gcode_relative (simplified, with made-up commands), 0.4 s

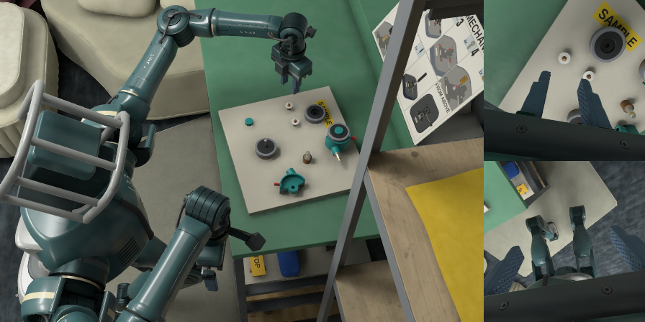R 338 -99 290, 0 0 -100, 0 -100 0, 110. L 450 491 128, 0 0 -100, 71 -71 0, 36. Base. Camera 470 -532 1337, -9 53 -84, 99 11 -3

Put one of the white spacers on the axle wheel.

T2 G91 G1 X-0.2 Y0.3 Z-2.7
